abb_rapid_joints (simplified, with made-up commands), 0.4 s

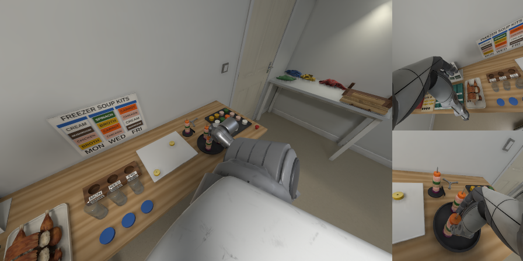R joints -26 27 30 120 24 -68 48, 330 -642 134, 25 15 -96, 53 -85 0, 21, tips 14 24 134, 16 75 135, 7 48 69, -11 47 61. L joints 112 67 -61 113 -87 97 -107, 473 118 636, 0 0 -100, -100 0 0, 104, tips 9 10 133, 25 -112 135, 6 -113 135, -11 -113 131. Torso joints 920. Base. Head -59 43. Camera 96 -73 764, 37 -63 -68, -86 -51 0
T_ROB_R: MoveAbsJ [-25.8,27.3,30.0,120.3,23.6,-68.4,48.3], v10, fine, tool0;
T_ROB_R: g_MoveTo 21.3;
T_ROB_R: Set_thumb [14.3,24.2,133.8];
T_ROB_R: Set_index [16.2,75.1,134.5];
T_ROB_R: Set_middle [7.4,48.3,68.7];
T_ROB_R: Set_ring [-11.0,46.8,60.9];
T_ROB_L: MoveAbsJ [111.8,66.8,-61.0,113.3,-86.8,97.1,-107.5], v10, fine, tool0;
T_ROB_L: g_MoveTo 103.7;
T_ROB_L: Set_thumb [8.8,9.9,133.1];
T_ROB_L: Set_index [24.9,-112.5,134.8];
T_ROB_L: Set_middle [6.5,-112.6,135.3];
T_ROB_L: Set_ring [-11.3,-113.2,131.3];
Set_torso [920.3];
Set_base [0.0,0.0,0.0];
Set_head [-59.1,43.0];

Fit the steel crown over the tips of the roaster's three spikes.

T_ROB_R: MoveAbsJ [-26.4,30.8,32.1,124.9,26.6,-73.7,51.1], v150, fine, tool0;
T_ROB_R: g_MoveTo 22.0;
T_ROB_R: Set_thumb [14.6,23.9,133.8];
T_ROB_R: Set_index [16.3,77.6,135.4];
T_ROB_R: Set_middle [6.4,46.5,79.1];
T_ROB_R: Set_ring [-10.9,43.6,70.4];
T_ROB_L: MoveAbsJ [111.8,66.8,-61.0,113.4,-86.9,97.1,-107.4], v10, fine, tool0;
Set_torso [921.2];
Set_base [-0.1,0.1,0.0];
